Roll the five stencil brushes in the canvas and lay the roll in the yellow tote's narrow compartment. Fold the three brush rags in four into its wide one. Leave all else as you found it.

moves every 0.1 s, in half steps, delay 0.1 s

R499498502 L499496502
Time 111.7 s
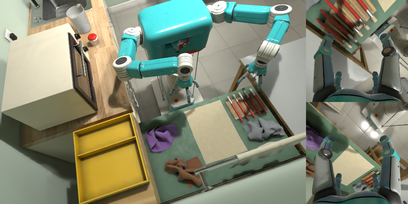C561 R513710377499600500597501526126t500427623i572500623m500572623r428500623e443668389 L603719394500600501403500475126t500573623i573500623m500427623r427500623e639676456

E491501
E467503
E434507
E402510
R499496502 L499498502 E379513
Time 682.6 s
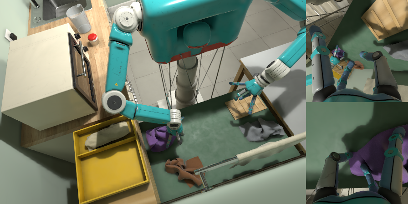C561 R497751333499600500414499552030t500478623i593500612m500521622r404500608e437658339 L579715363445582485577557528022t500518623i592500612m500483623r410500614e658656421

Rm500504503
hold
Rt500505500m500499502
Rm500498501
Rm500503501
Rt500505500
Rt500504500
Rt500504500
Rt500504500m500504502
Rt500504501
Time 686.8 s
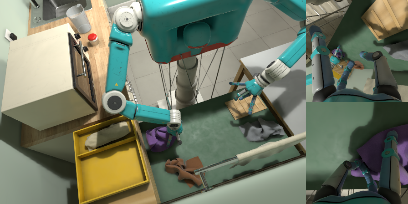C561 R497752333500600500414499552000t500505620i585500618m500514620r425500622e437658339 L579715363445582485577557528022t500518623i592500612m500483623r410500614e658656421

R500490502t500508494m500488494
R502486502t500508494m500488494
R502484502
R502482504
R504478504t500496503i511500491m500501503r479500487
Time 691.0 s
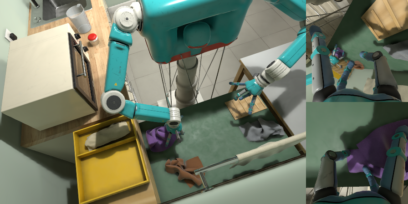C561 R496751335499600500413499550044t500472623i596500609m500530622r404500609e436657339 L579715363445582485577557528022t500518623i592500612m500483623r410500614e658656421

Rt500504500m500502501
Rt500504500
Rt500504500
Rt500504500m500503501
Rt500504500m500503502
Rt500504500
Rt500504500m500503502
Rt500504500
Rt500504500
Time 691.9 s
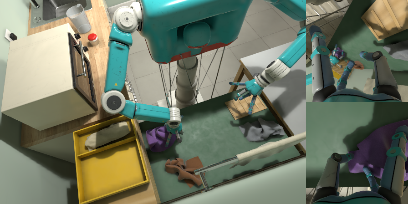C561 R496751335499600500413499550034t500484623i596500609m500531621r404500609e437657339 L579715363445582485577557528022t500518623i592500612m500483623r410500614e658656421

Rt500504500
Rt500504500
Rt500504500
Rt500505500
Rt500505500
Rt500505500
Rt500505500
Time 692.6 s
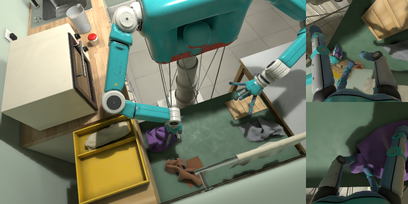C561 R496751335499600500413499550026t500491623i596500609m500531621r404500609e437657339 L579715363445582485577557528022t500518623i592500612m500483623r410500614e658656421

Rt500505500
Rt500505500
Rt500505500m500503502
Rt500504500
Rt500503498m500497501
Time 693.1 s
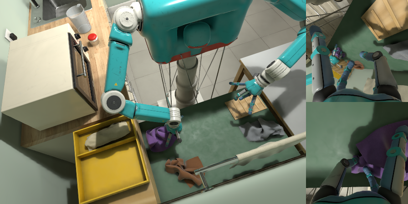C561 R496751335499600500413499550019t500498623i596500609m500531621r404500609e437657339 L579715363445582485577557528022t500518623i592500612m500483623r410500614e658656421

Rt500506495i498500502m500491499r503500502
Rt500507494i494500505m500488498r505500504
Rt500506496i493500506r505500504
Ri493500505r505500504
Ri494500504r505500504
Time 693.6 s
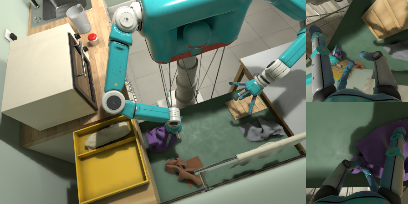C561 R496752335499600500413499550005t500505619i591500613m500523620r408500612e436658339 L579715363445582485577557528022t500518623i592500612m500483623r410500614e658656421

Rt500503499i496500503r506500504
Ri494500504m500495499r506500504
Rr506500504
Rt500503499i497500502r506500503
Ri499500501m500495499r506500503
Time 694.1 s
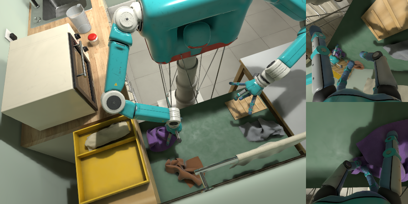C561 R496752335499600500413499550004t500506619i583500619m500523620r416500618e436658339 L579715363445582485577557528022t500518623i592500612m500483623r410500614e658656421

Ri499500500m500494499
Rt500503498i500500499r505500502
Ri501500499r504500502
Ri498500501
Ri495500503
Ri495500502
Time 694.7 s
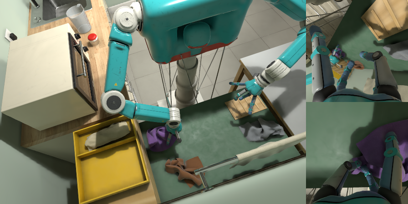C561 R496752335499600500413500550003t500506620i581500620m500522620r424500622e436658340 L579715363445582485577557528022t500518623i592500612m500483623r410500614e658656421

hold
Ri498500501
Ri498500501
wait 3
Rt500508495i501500499m500487496r498500499
Rt500513490m500479491
Rt500514489i501500500m500479490r499500500
R500498502i499500500m500479490r501500500
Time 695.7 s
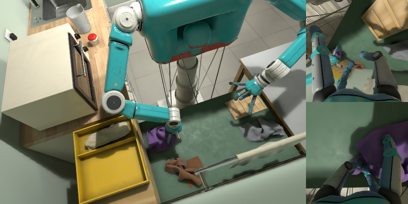C561 R496752335499600500413500550000t500507619i576500621m500521620r423500621e436658340 L579715363445582485577557528022t500518623i592500612m500483623r410500614e658656421

hold
R500498500
R500496500
hold
R500496500
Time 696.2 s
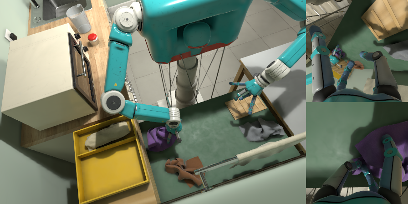C561 R496751335500600500413500550000t500507620i575500621m500520620r425500621e436657339 L579715363445582485577557528022t500518623i592500612m500483623r410500614e658656421

hold
hold
hold
hold
hold
hold
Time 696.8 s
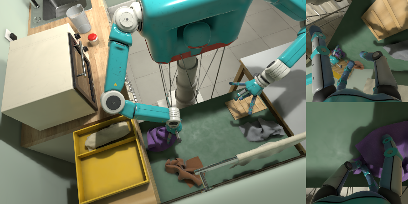C561 R496751335500600500413500550000t500507620i575500621m500520620r425500621e436657339 L579715363445582485577557528022t500518623i592500612m500483623r410500614e658656421

R500496502
R500492502
R500490500
R502488500
R502484502
R502482504
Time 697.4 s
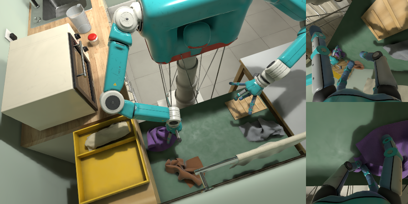C561 R496749335500600500413500550000t500507620i575500621m500520620r425500621e435656339 L579715363445582485577557528022t500518623i592500612m500483623r410500614e658656421

R504480504
R506478504
R508476504
R508474504
R510474504
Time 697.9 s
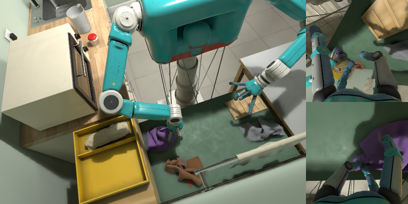C561 R498743336500600500413500550000t500507620i575500621m500520620r425500621e435654337 L579715363445582485577557528022t500518623i592500612m500483623r410500614e658656421

R510476504
R510478504
R508480504
hold
R502494502
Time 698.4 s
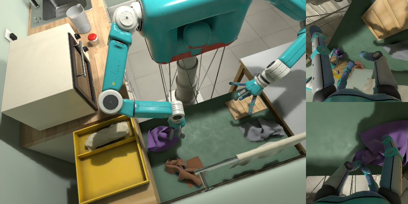C561 R500738337500600499413500550000t500507620i575500621m500520620r425500621e436652336 L579715363445582485577557528022t500518623i592500612m500483623r410500614e658656421

hold
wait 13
R506478502502504498500
R512458503502510496500
R516450503502512494500
R520446503502512494500
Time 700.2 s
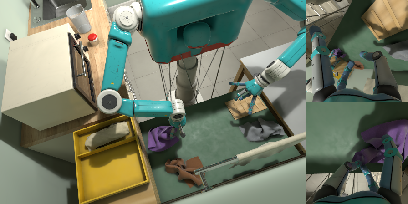C561 R502733337502600501416501554000t500507620i575500621m500520620r425500621e435649335 L579715363445582485577557528022t500518623i592500612m500483623r410500614e658656421

R522440503502512494500
R524436503502514492500
R524432503504518490500
R528428503509522486500
R532424503511524482500
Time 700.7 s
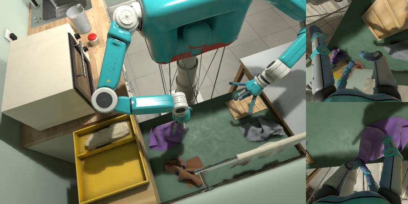C561 R509716338510599503425506566000t500507620i575500621m500520620r425500621e434642333 L579715363445582485577557528022t500518623i592500612m500483623r410500614e658656421

R534422504511526480500
R534420504513528479500
R534422504513528479500
R532424501513526479500
R530426503515524481500
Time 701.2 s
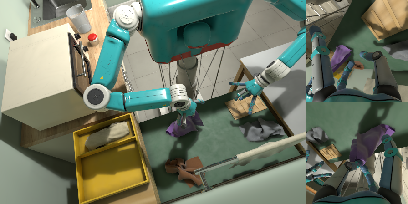C561 R519695338531595509446510584000t500507620i575500621m500520620r425500621e430637332 L579715363445582485577557528022t500518623i592500612m500483623r410500614e658656421

R526432503515522483500
R524436503515522483500
R520440503515520483500
R518444503515516485500
R516450503513514487500
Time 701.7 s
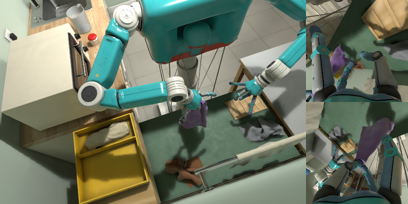C561 R527675339550586514468503595000t500507620i575500621m500520620r425500621e428634332 L579715363445582485577557528022t500518623i592500612m500483623r410500614e658656421

R514456503511514488500
R508472502
R502490502502502498500
R500498502
hold
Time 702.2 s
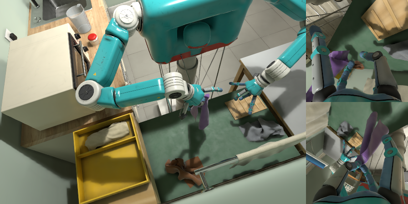C561 R529669339555582515474500597000t500507620i575500621m500520620r425500621e428633332 L579715363445582485577557528022t500518623i592500612m500483623r410500614e658656421

hold
hold
hold
hold
hold
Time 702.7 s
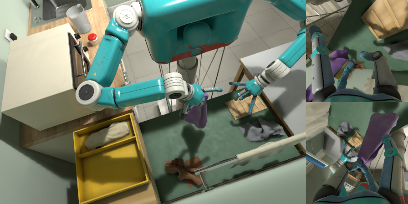C561 R529670339555582515474500597000t500507620i575500621m500520620r425500621e428633332 L579715363445582485577557528022t500518623i592500612m500483623r410500614e658656421

hold
hold
hold
hold
hold
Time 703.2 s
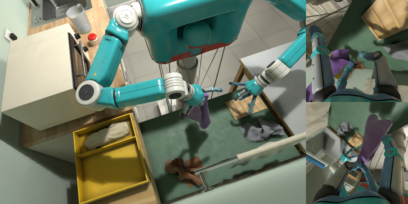C561 R529670339555582515474500597000t500507620i575500621m500520620r425500621e428633332 L579715363445582485577557528022t500518623i592500612m500483623r410500614e658656421

hold
hold
hold
hold
hold
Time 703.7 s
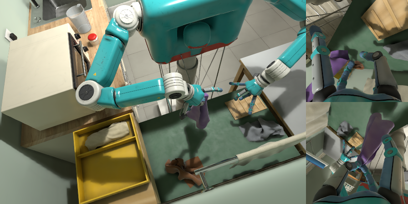C561 R529670339555582515474500597000t500507620i575500621m500520620r425500621e428633332 L579715363445582485577557528022t500518623i592500612m500483623r410500614e658656421

hold
hold
hold
hold
hold
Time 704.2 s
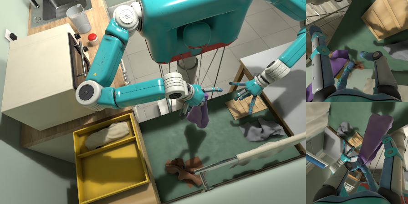C561 R529670339555582515474500597000t500507620i575500621m500520620r425500621e428633332 L579715363445582485577557528022t500518623i592500612m500483623r410500614e658656421

hold
hold
hold
hold
hold
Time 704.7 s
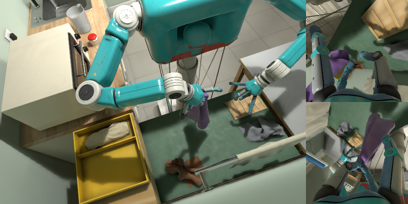C561 R529670339555582515474500597000t500507620i575500621m500520620r425500621e428633332 L579715363445582485577557528022t500518623i592500612m500483623r410500614e658656421

hold
hold
hold
hold
hold
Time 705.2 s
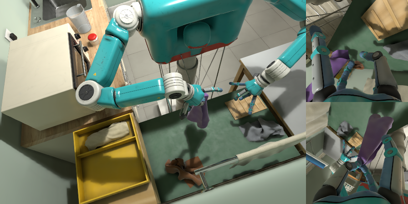C561 R529670339555582515474500597000t500507620i575500621m500520620r425500621e428633332 L579715363445582485577557528022t500518623i592500612m500483623r410500614e658656421

hold
hold
hold
hold
hold
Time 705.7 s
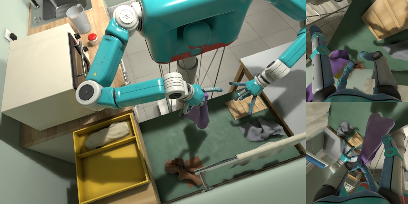C561 R529670339555582515474500597000t500507620i575500621m500520620r425500621e428633332 L579715363445582485577557528022t500518623i592500612m500483623r410500614e658656421

hold
hold
hold
hold
hold
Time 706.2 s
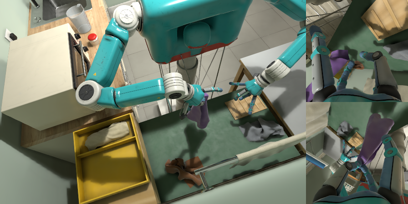C561 R529670339555582515474500597000t500507620i575500621m500520620r425500621e428633332 L579715363445582485577557528022t500518623i592500612m500483623r410500614e658656421

hold
hold
hold
hold
hold
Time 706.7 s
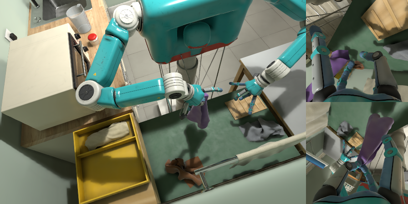C561 R529670339555582515474500597000t500507620i575500621m500520620r425500621e428633332 L579715363445582485577557528022t500518623i592500612m500483623r410500614e658656421

hold
hold
hold
hold
hold
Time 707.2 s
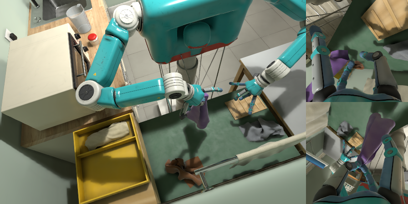C561 R529670339555582515474500597000t500507620i575500621m500520620r425500621e428633332 L579715363445582485577557528022t500518623i592500612m500483623r410500614e658656421

hold
hold
hold
hold
hold
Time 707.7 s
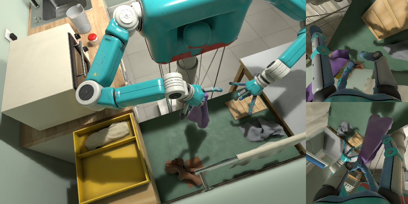C561 R529670339555582515474500597000t500507620i575500621m500520620r425500621e428633332 L579715363445582485577557528022t500518623i592500612m500483623r410500614e658656421

hold
hold
hold
hold
hold
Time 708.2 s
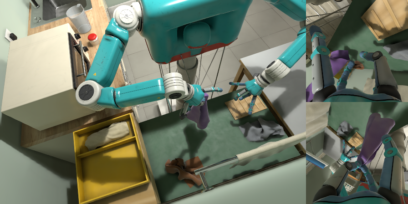C561 R529670339555582515474500597000t500507620i575500621m500520620r425500621e428633332 L579715363445582485577557528022t500518623i592500612m500483623r410500614e658656421

hold
hold
hold
hold
hold
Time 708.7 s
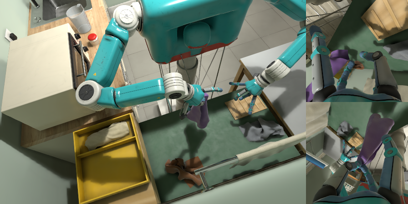C561 R529670339555582515474500597000t500507620i575500621m500520620r425500621e428633332 L579715363445582485577557528022t500518623i592500612m500483623r410500614e658656421

hold
hold
hold
hold
hold
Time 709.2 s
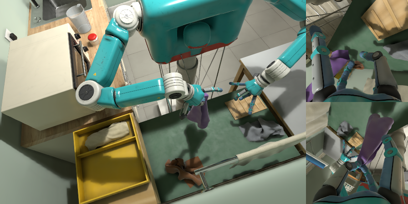C561 R529670339555582515474500597000t500507620i575500621m500520620r425500621e428633332 L579715363445582485577557528022t500518623i592500612m500483623r410500614e658656421

hold
hold
hold
hold
hold
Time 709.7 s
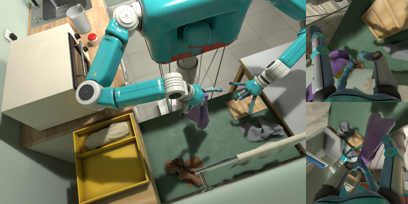C561 R529670339555582515474500597000t500507620i575500621m500520620r425500621e428633332 L579715363445582485577557528022t500518623i592500612m500483623r410500614e658656421

hold
hold
hold
hold
hold
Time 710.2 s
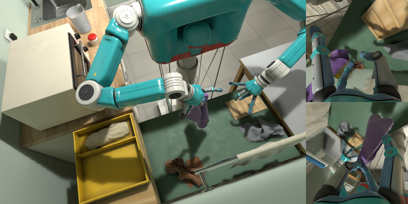C561 R529670339555582515474500597000t500507620i575500621m500520620r425500621e428633332 L579715363445582485577557528022t500518623i592500612m500483623r410500614e658656421

hold
hold
hold
hold
hold
